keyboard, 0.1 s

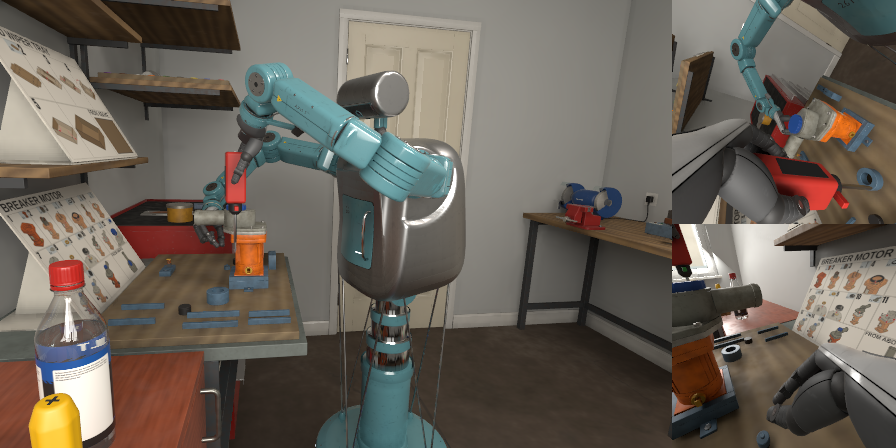R -345 296 1169, 57 70 -43, -61 1 -79, 0, tips 15 38 124, 16 56 126, 6 44 75. L -212 68 860, -41 91 -5, 21 3 -98, 36, tips 16 -21 124, 20 -72 125, 5 -71 126. Base. Camera 392, 1 19 98, 100 -3 0

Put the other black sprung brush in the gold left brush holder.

L> x15 B 4 -8 3.2
